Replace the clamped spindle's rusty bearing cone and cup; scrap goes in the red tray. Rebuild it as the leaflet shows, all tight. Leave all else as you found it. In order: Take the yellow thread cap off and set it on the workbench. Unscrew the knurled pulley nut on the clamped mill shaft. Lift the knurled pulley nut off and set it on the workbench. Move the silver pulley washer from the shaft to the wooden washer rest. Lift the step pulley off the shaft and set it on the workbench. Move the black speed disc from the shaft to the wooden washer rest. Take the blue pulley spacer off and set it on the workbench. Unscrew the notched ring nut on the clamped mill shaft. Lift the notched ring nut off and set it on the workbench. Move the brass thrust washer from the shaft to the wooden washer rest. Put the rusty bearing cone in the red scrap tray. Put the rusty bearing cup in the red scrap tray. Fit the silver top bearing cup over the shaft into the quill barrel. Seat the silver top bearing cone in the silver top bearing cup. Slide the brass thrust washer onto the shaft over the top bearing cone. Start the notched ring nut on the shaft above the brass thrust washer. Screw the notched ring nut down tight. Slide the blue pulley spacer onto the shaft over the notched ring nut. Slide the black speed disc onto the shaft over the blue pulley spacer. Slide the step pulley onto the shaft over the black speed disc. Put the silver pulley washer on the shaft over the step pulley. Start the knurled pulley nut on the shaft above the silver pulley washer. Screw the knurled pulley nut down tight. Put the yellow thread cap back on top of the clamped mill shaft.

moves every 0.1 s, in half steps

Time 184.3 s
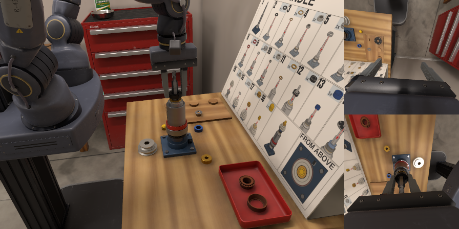C531 R497577402500600500401500485034e440479366 L493538505500600500486500599110e416474521

R498502501500544500500
R498502501500588500500
R498502501500604500500
R498502501500610500500
R498502501500612500500
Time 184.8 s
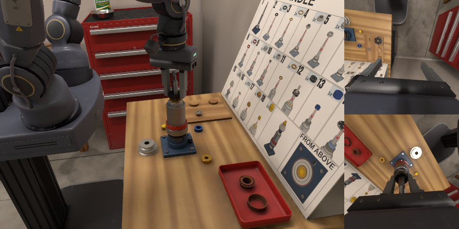C531 R497577402500600500415500553034e440478369 L493538505500600500486500599110e416474521

R498502501500610500500
R498502501500608500500
R498502501500608500500
R496502501500610500500
R496502501500608500500
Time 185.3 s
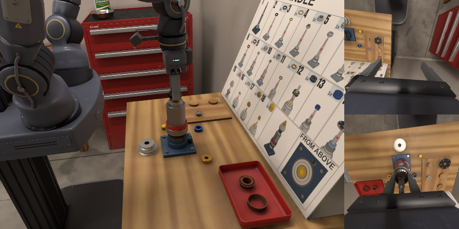C531 R497578402500600500499500600034e439476372 L493538505500600500486500599110e416474521

R496502501500610500500
R496502501500610500500
R496502501500610500500
R496502501500608500500
R496502501500610500500
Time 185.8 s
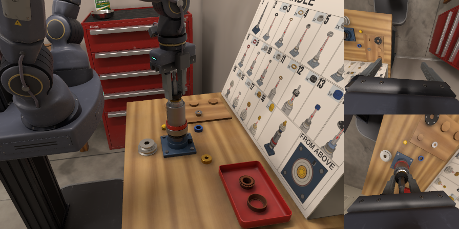C531 R497578402500600500584500554034e438475375 L493538505500600500486500599110e416474521

R496502501500608500500
R496502501500608500500
R499502503500608500500
R499502503500608500500e502500510
R499502503500604500510
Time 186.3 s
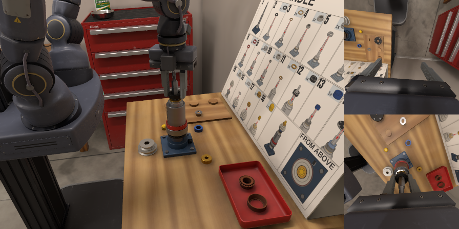C531 R497578402500600500591500458034e437474379 L493538505500600500486500599110e416474521

R499502503500564500509
R499502503500524500500
hold
hold
hold
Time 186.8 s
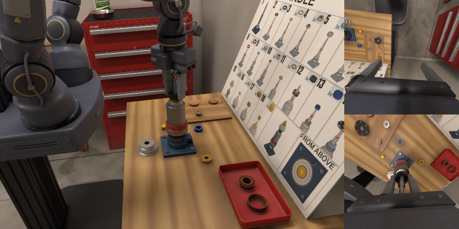C531 R497578402500600500575500434037e437474380 L493538505500600500486500599110e416474521

hold
R497498499
R497498499500494500500
R497498499500454500500
R498498501500412500500
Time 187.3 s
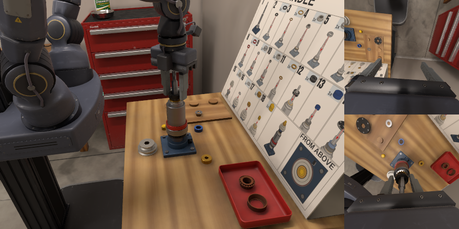C531 R497578402500600500583500445043e438474379 L493538505500600500486500599110e416474521

R498498501500390500500
R497498499500388500500
R497498499502388499500
R498500501502388499500
R498500501500388500500
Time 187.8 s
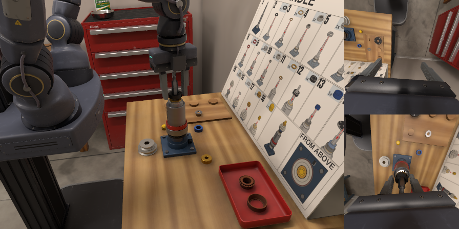C531 R497578402500600500590500543043e438475376 L493538505500600500486500599110e416474521

R498498501500388500500
R497498499500386500500
R499498498500388500500
R500500500500388500500
R498500501500388500500
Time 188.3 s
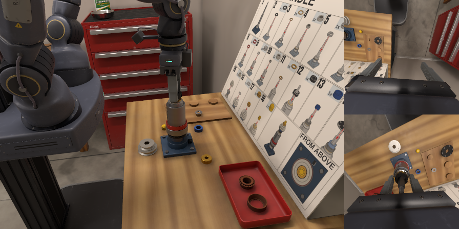C531 R497578402500600500507500600043e439476372 L493538505500600500486500599110e416474521

R497498499500390500500
R497498499500388500500
R498498501500388500500
R498500501500388500500
R497500499500388500500
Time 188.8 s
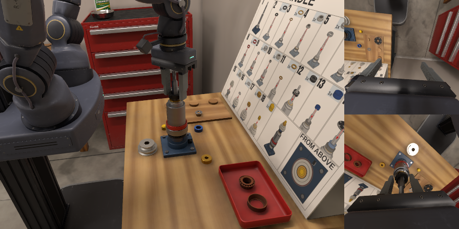C531 R497578402500600500418500557043e440478369 L493538505500600500486500599110e416474521

R497500499500388500500
R498498501500386500500e505508481
R498498501500388500500
R498500501500386500500
R498500501500388500500
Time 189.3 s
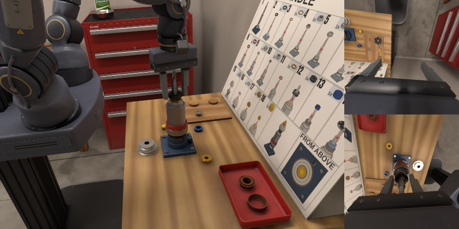C531 R497578402500600500409500458043e441480365 L493538505500600500486500599110e416474521

R497498499502386499500
R499498498502390499500
R498498501500388500500
R498498501500394500500
R498500501500434500500
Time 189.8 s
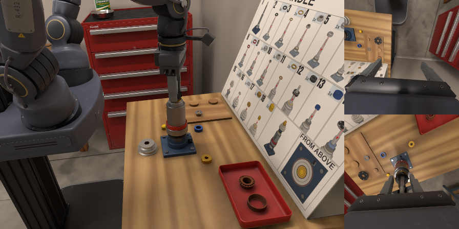C531 R497578402500600500490500401043e442482362 L493538505500600500486500599110e416474521

hold
hold
R497498499499500498460
R497498499499500498460
R498498501500500500460
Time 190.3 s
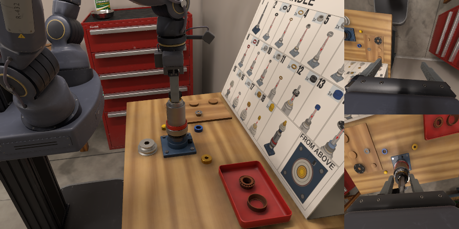C531 R497578402500600500500500400043e442482361 L493538505500600500486500599110e416474521

hold
R498498501500500500461
hold
hold
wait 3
R498498501502546499500
